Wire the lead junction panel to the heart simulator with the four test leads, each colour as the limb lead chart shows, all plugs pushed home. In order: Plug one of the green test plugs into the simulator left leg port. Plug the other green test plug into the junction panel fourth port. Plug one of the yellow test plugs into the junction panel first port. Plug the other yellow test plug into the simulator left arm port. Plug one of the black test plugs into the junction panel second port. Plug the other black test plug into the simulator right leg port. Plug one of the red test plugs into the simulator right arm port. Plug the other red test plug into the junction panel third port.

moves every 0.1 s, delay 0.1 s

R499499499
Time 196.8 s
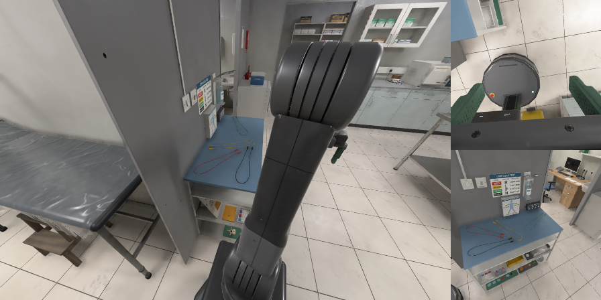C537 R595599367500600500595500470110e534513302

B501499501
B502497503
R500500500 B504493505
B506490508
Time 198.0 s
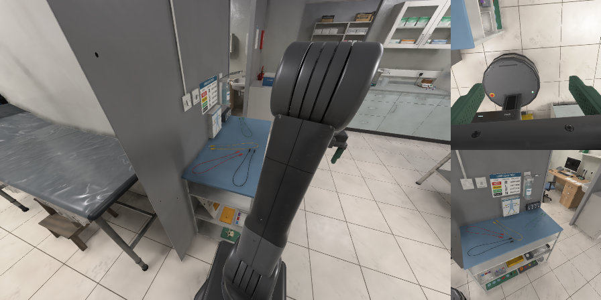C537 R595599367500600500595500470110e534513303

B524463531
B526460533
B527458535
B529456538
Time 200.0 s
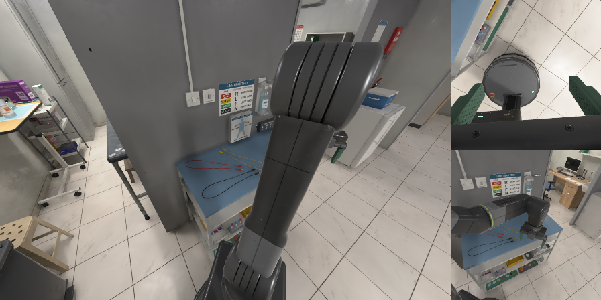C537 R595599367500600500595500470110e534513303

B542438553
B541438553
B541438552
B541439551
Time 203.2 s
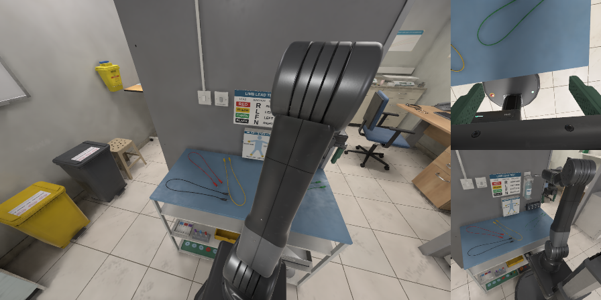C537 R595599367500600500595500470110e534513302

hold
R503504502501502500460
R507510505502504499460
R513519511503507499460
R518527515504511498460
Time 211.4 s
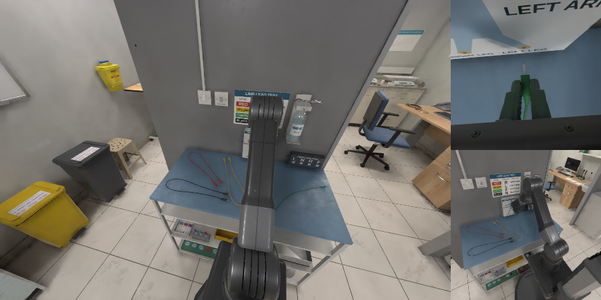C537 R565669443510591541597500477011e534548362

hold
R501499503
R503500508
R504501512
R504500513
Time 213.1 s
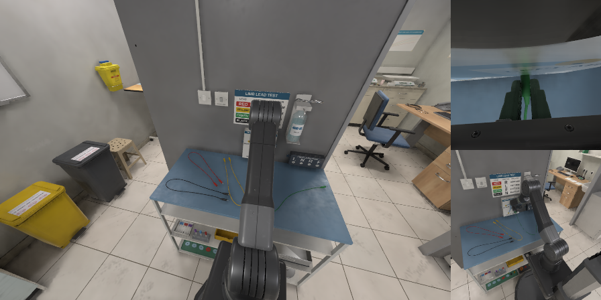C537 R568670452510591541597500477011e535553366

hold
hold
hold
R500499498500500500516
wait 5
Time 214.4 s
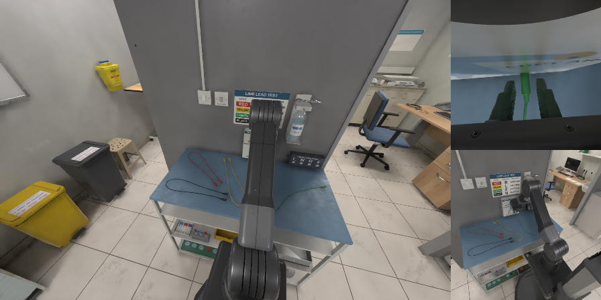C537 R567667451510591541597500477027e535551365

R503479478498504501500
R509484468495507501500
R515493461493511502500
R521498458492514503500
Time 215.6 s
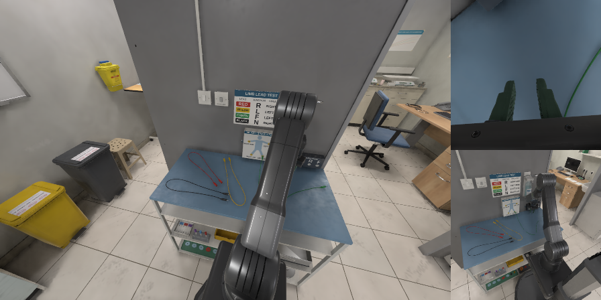C537 R608662414516597515567500426027e554543351

R551503485501516498500
R550504484502516497500
R549507483503516495500
R547511482503515493500
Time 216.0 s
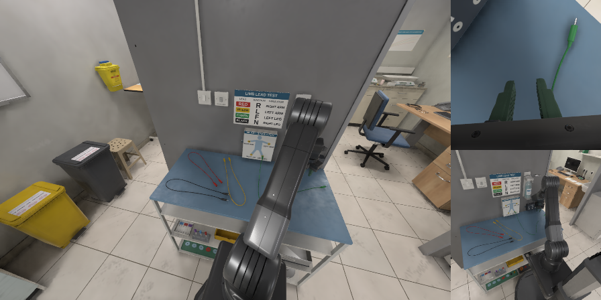C537 R630664407524596513547500412027e565548350

R543514481503515492500
R535514483503513491500
R526513486503510491500
R516510490502506494500
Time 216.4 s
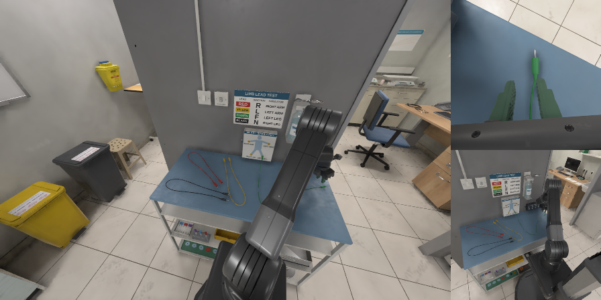C537 R646670400537592511528500404027e573554350

R508506494502504496500
R503502498
R500500499
hold
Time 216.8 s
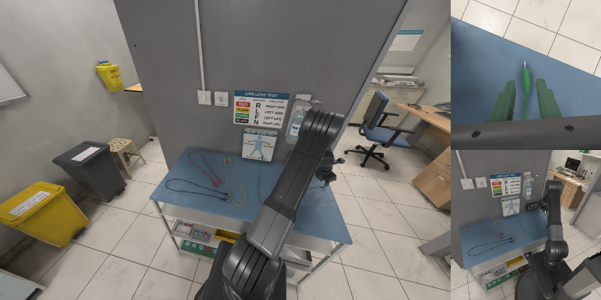C537 R649672398541591511525501403027e574555350

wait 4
R498498499
hold
hold
hold
R501504500
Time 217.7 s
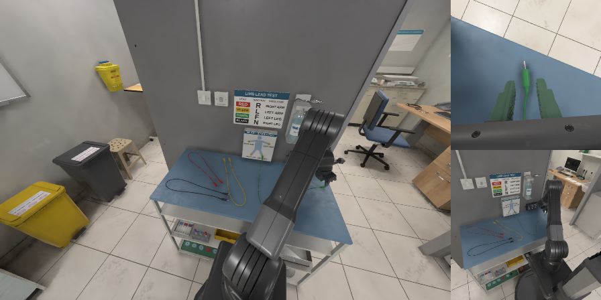C537 R649672398541591511525500403027e574554350

R503510501
R505517501
R505521501
R503519501
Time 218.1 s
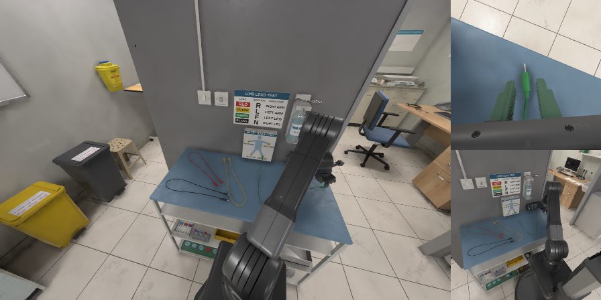C537 R651679399540591511525500403027e577560353

R501512500500500499500
R499505499
hold
R499499500500500500473
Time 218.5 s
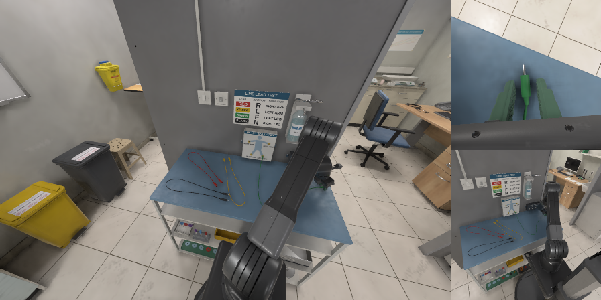C537 R651683399541590511525500403027e578563354

hold
hold
hold
hold
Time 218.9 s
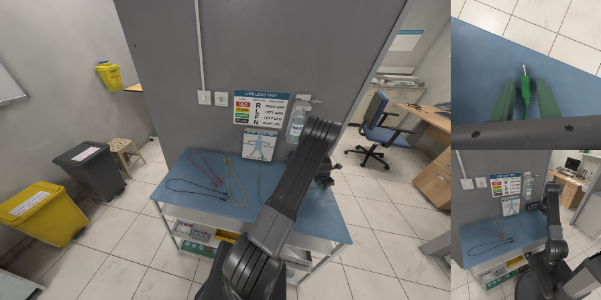C537 R651683399541591511525500403013e578563354

hold
hold
R499494499
R499487499
R499477500500498500500
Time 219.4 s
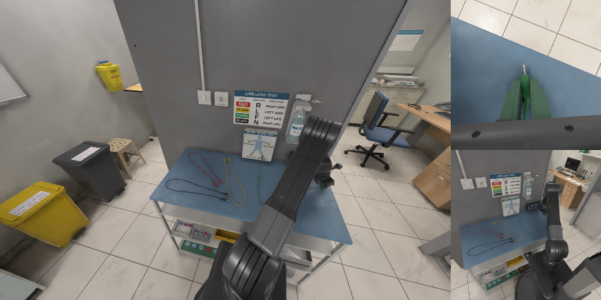C537 R651682399541591511525500403011e578561353

R499471500500496500500
R499472501500493500500
R499478502500489500500
R499483503500485500500
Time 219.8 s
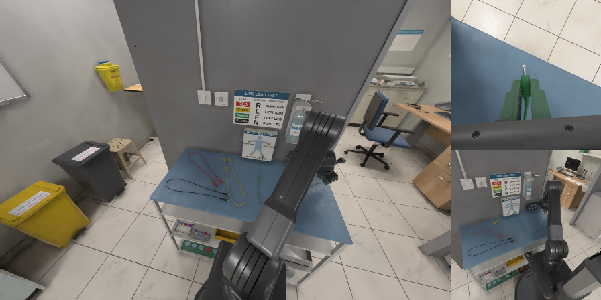C537 R651671400540591514533500406011e575554349

R499485503500483500500
R499485505500482500500
R499487506500482500500
R499490507500481500500
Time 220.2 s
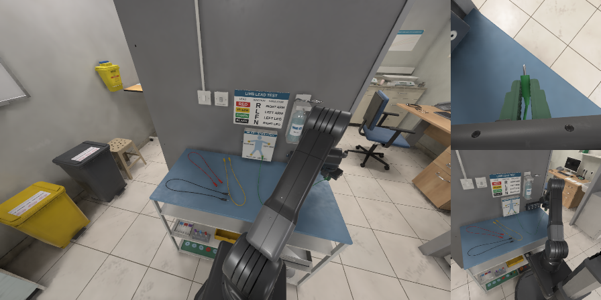C537 R651664402535591524556500417011e575550346

R499492508500481500500
R499494511500481500500
R498496513500481500500
R499499513500481500500
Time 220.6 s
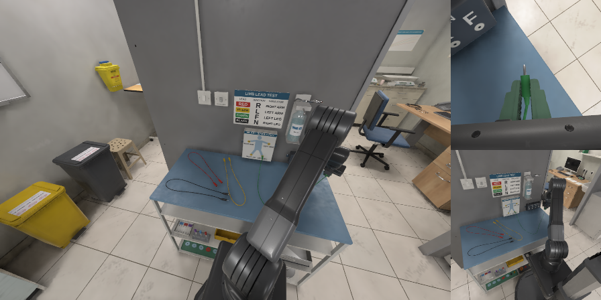C537 R651662406527591533577500437011e576551345

R499500512500481500500
R499503512500482500500
R499506511500483500500
R500509512500485500500
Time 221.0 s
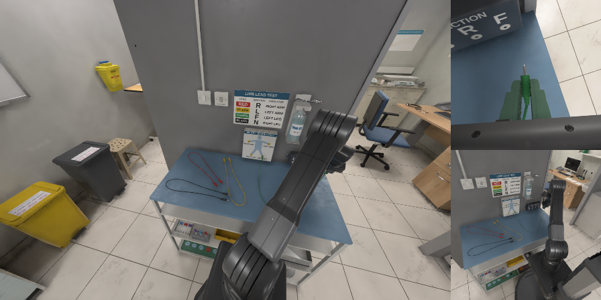C537 R651663412517591539592500461011e580555346

R501512515500488500500
R503514521501492500500
R504515525501495500500
R503512521
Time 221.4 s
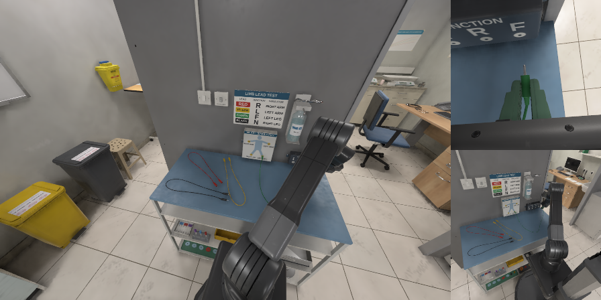C537 R652669420510591541597500476011e584565351

R502507513
R501502505
hold
hold
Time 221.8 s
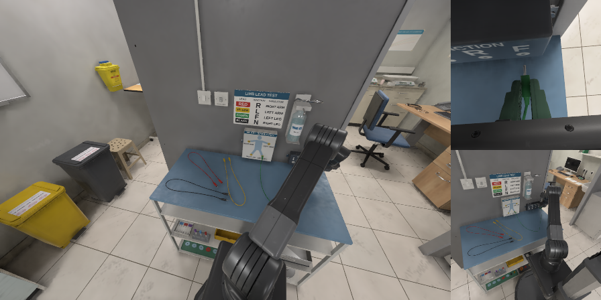C537 R654672425510591541597500477011e584569353

R499499503
R500500507
R501500509
R501499508
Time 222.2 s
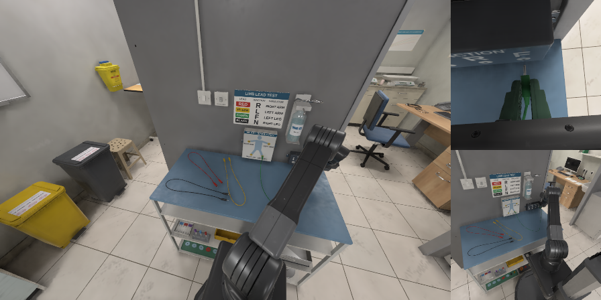C537 R654673428509591541597500477011e585571355

R501498507
R501499507
R501499507
R502499508500500499500
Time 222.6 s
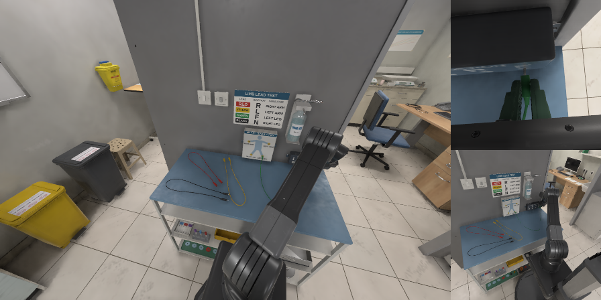C537 R655672431509591541597501477011e585574356

R501499508
R502499509
hold
hold
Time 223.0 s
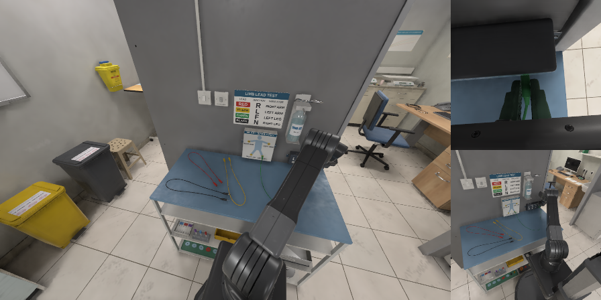C537 R655672433509591540597500477011e585576358

R500499501
R499499498
hold
hold
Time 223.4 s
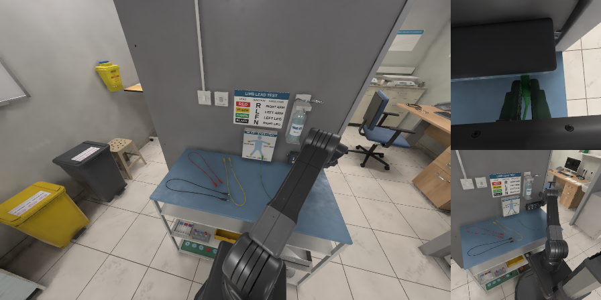C537 R655672432510591541597500477011e585575357

R499499498500500500516
hold
hold
hold
R498497499
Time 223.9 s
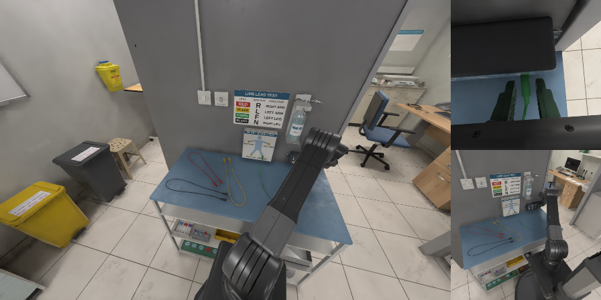C537 R655673431510591541597500477027e585575357

R498493498
R496488495
R491481488500499500500
R483477483
